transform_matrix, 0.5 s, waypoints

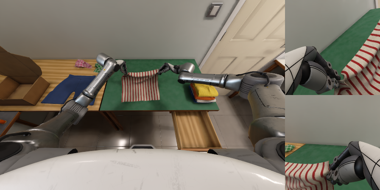R 737 -139 927, -3 72 -70, 99 12 9, 0, tips 19 51 134, 27 58 137, 6 45 131, -11 51 132. L 732 149 934, 3 -16 -99, -93 36 -8, 0, tips 17 -45 135, 26 -55 136, 8 -51 135, -11 -51 131. Base. Head 0 56. Camera 128 0 1498, 55 0 -83, 0 -100 0
right matrix: -0.146 0.989 -0.026 0.737 0.689 0.121 0.715 -0.139 0.710 0.087 -0.699 0.927; gripper: 0.000; thumb: 0.019 0.051 0.134; index: 0.027 0.058 0.137; middle: 0.006 0.045 0.131; ring: -0.011 0.051 0.132
left matrix: -0.372 -0.928 0.025 0.732 -0.917 0.364 -0.161 0.149 0.140 -0.083 -0.987 0.934; gripper: 0.000; thumb: 0.017 -0.045 0.135; index: 0.026 -0.055 0.136; middle: 0.008 -0.051 0.135; ring: -0.011 -0.051 0.131
base: 0.000 0.000 0.000
head: 0.002 0.978

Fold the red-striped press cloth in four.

right matrix: -0.141 0.990 -0.023 0.749 0.694 0.116 0.710 -0.139 0.706 0.084 -0.703 0.915; thumb: 0.023 0.087 0.114; index: 0.019 0.031 0.124; middle: 0.006 0.042 0.129; ring: -0.011 0.052 0.132
left matrix: -0.370 -0.928 0.030 0.744 -0.919 0.361 -0.160 0.150 0.137 -0.087 -0.987 0.922; thumb: 0.023 -0.084 0.113; index: 0.019 -0.031 0.124; middle: 0.005 -0.040 0.129; ring: -0.011 -0.052 0.131
